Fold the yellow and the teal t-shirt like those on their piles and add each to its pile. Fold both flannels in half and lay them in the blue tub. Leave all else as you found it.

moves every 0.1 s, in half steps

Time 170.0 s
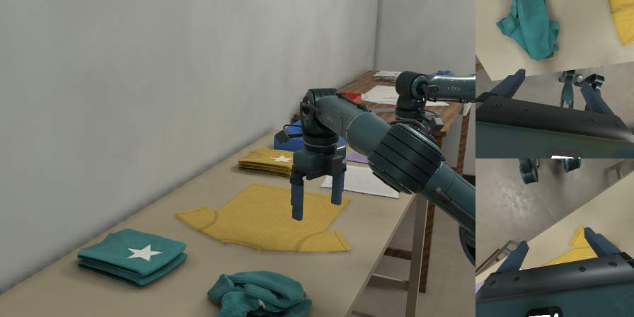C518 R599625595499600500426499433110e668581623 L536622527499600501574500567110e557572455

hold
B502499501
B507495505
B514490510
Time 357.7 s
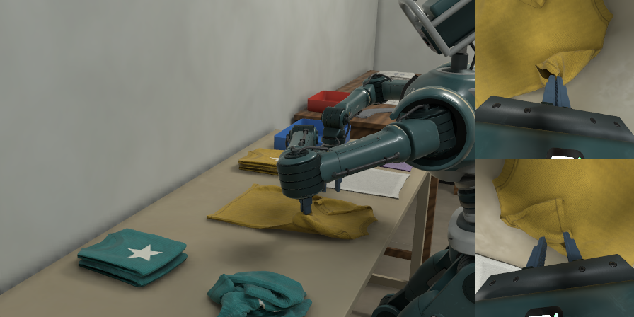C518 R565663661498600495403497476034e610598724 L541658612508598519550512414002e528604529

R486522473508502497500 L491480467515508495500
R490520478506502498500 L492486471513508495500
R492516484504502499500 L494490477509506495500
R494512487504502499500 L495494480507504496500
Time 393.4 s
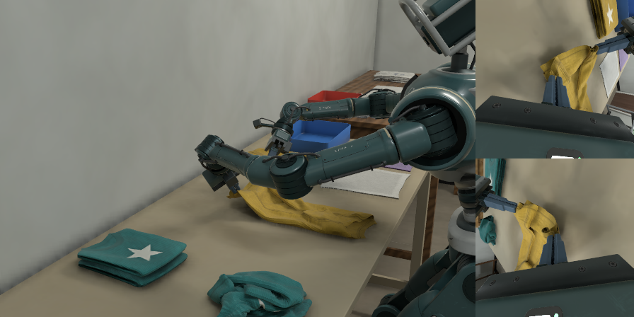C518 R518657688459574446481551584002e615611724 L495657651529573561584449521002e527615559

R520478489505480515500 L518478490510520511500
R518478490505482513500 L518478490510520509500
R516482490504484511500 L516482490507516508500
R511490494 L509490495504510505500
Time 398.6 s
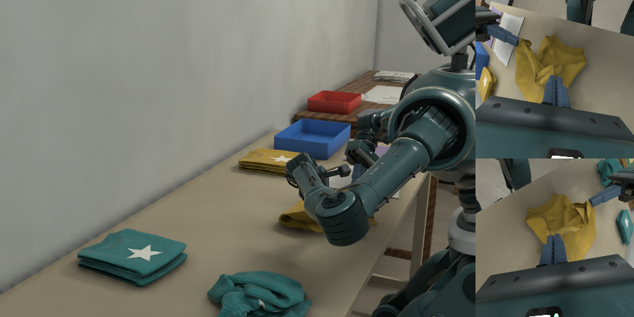C518 R581656649470571436435436459002e654610732 L558657612544570556494565424002e546618507

L500500500501500502500
hold
hold
hold
R502502499501498502500 L500500500500502500500
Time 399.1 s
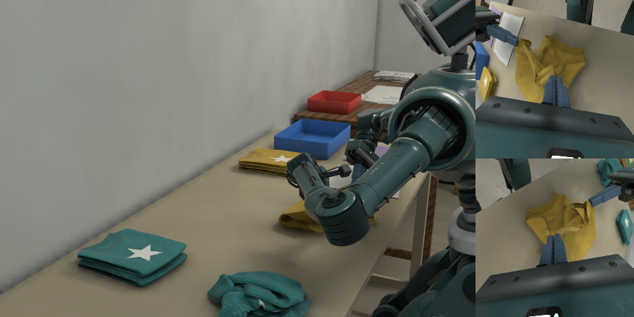C518 R581656649470571436435436459002e654610732 L558657612544570556493565424002e546618507

R504502501501494504500 L499500496503504501500
R508500504503492508500 L499500492504508505500
R508500506503490508500 L499500490504510507500
R508500506503490508500 L499498490507510508500
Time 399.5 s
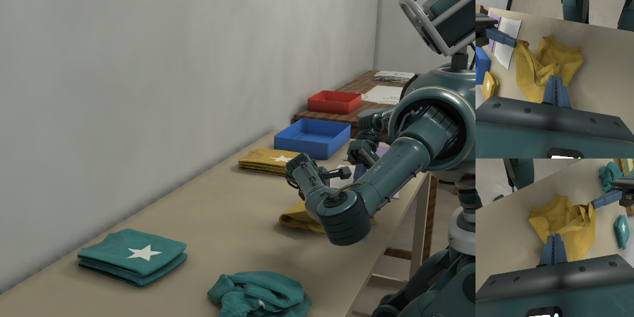C518 R582656650471570435441433454002e656609732 L558657611544570556486567427002e546617506

R508500506503490509500 L499498490507510508500
R510498503503490509500 L501498489504510507500
R508500504503490509500 L499500490504510507500
R506500506503490508500 L499500490506510506500
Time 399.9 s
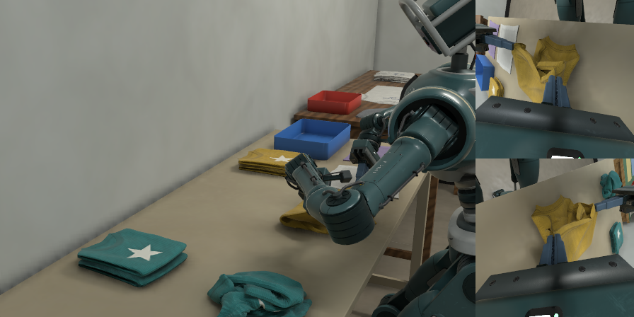C518 R584656651471570435449431449002e658608732 L558656609545570556478569431002e547616505

R508500506503490508500 L499500490506510506500
R508500506503492508500 L499500492504510507500
R505500502502494506500 L500500494504508505500
hold
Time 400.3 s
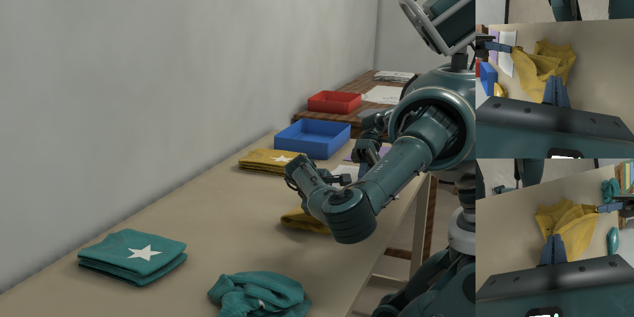C518 R585656652472570434455430445002e660607732 L558656607545570555471570435002e548615503

L500500500500500500500
hold
hold
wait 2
R504504494501496504500 L508504499503504503500
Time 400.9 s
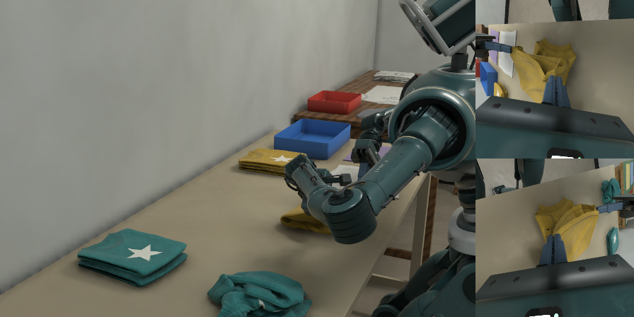C518 R585656652472570434455430445002e660607732 L558656607545570555471570435002e548615503

R508510487502494506500 L515510499504508505500
R511516483504490507500 L518516498504510505500
R512518485504490507500 L520518495504512507500
R514520485504490505500 L519522493504510507500
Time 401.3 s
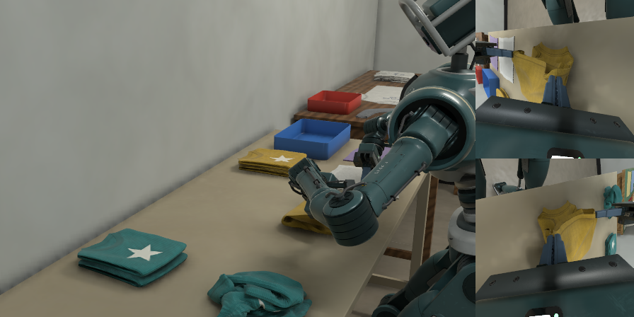C518 R587659649472570434462429440002e659608732 L561659607546570554464571439002e549616503

R514522487505492502500 L517524494500508506500
R513524489506494500500 L515524495498506505500
R509524490508496497500 L515524495495506504500
R508524491507498496500 L511524496492502503500
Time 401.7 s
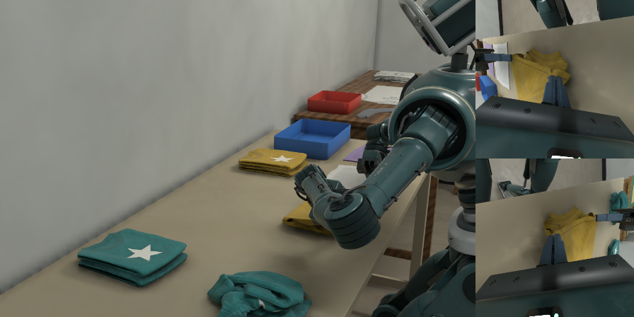C518 R590664646475573436465432436002e658611731 L565664605546573551458568440002e550618503

R506522494506502494500 L508520497491498503500
R504514499504502494500 L504512499
L502504499
hold
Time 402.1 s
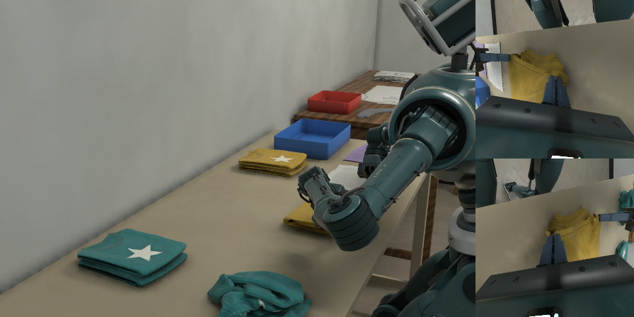C518 R591668646477576438462435434002e656613731 L566667605545575548458565437002e549619504

hold
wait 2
R499500496502502499500 L501502502498498501500
R497502492501504497500 L504504505496496499500
R497502491503504497500 L506504506494494500500
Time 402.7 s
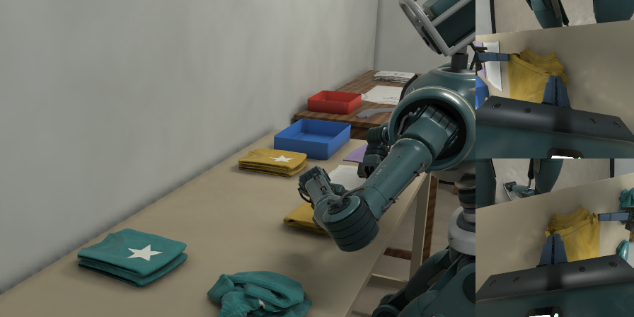C518 R590668645477576439461436434002e655614731 L566668606544576548459564435002e549620505

R497504491503504497500 L506504506494494502500
R497502491502506495500 L506502506496494501500
R497502492 L506502506496496499500
R499502496501502497500 Le492498507
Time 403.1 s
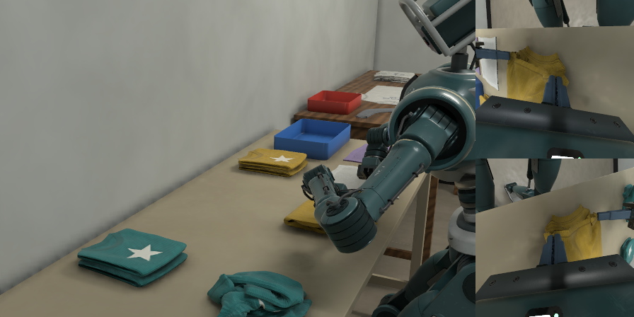C518 R590668643477578441457438435002e652616730 L567668607542578547462562431002e549621506

hold
R500500500
hold
hold
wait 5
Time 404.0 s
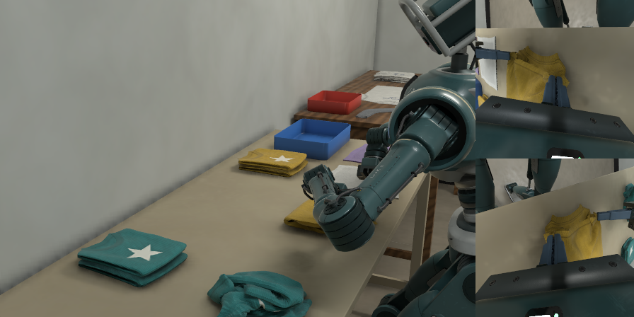C518 R590668643477578442456438435002e652617730 L568668607542578546462562431002e548621507

R500500500500500500522 L500500500500500500522
hold
hold
hold
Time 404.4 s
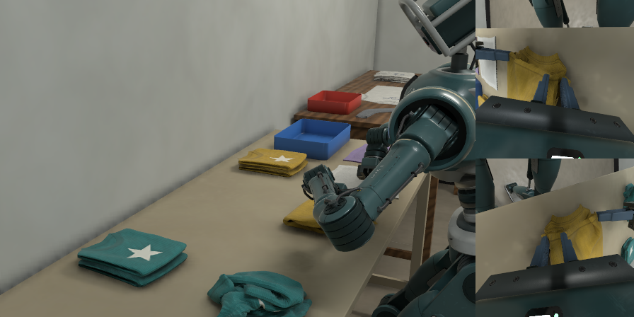C518 R590668643477578441456438435024e652617730 L568668607542578546462562431024e548621507

hold
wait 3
R500500500500500500508 L500500500500500500508
R501496504508502497500 L497496499496498506500
R501490508515504495509 L494490496489496510513
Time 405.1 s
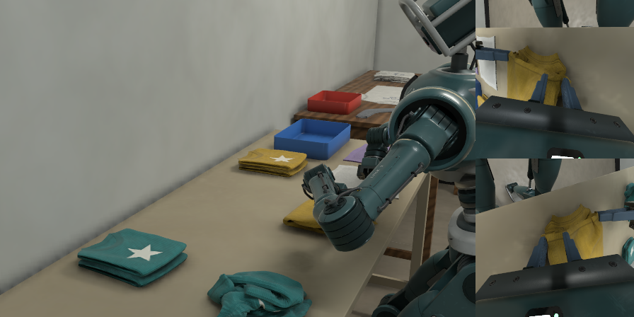C518 R590668643478579443455440434032e652617730 L567668607541579546461560430032e548620507

R501488510523502492500 L494486494482498517500
R503488508526500491504 L494488496479500520504
R500490506528500490500 L493490498477500520500
R498490507528500490503 L493490498477500520503
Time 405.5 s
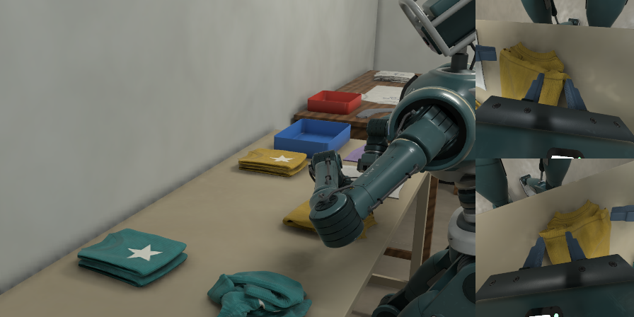C518 R590665645482589459451456425041e642618729 L566665606529590534455544422041e543621513

R498492505528500490500e427502489 L496492499479500520500
R499494503525500492500e432502485 L496494501483500518500
R499498503517500494500 L496496501489500512500
hold
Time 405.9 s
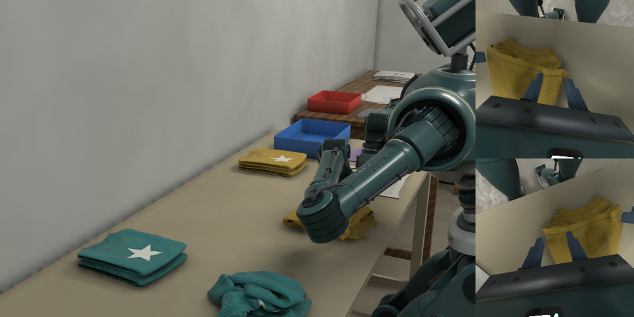C518 R589664646488596475449472419044e629619726 L565664606517596522451528418044e538623522

R500500500
L502500499500500500500
hold
R500500500500500500503 L500500500500500500503
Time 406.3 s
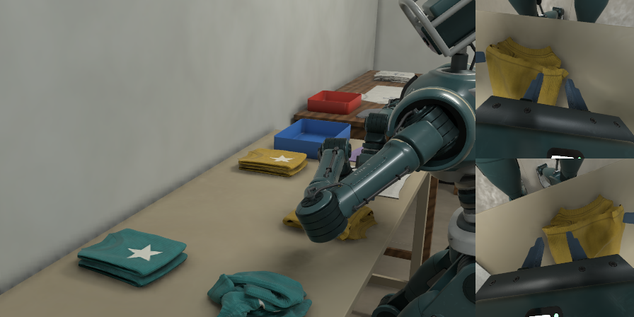C518 R589664645488596475449473418044e629619726 L565664606517596522451527418044e538624522

R496504499502498499500 L500504500499498503500
R490508497506496500500 L498510501496498506504
R489512498510496499500 L497514499494498508500
R491516499510496499500 L497516499494496508500
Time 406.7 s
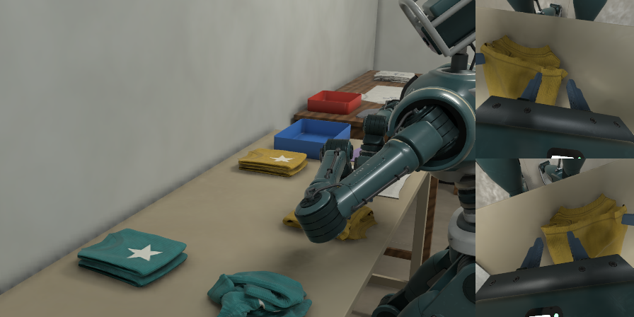C518 R588665645489597479450477416047e625620724 L565666606513597519451523416049e538625524

R496520499508498499500 L500520500494496506500
R500522500506498498500 L500524500494498506500
R500524500506500498500 L500522500
R500524500504500499500 L500522500498500501500
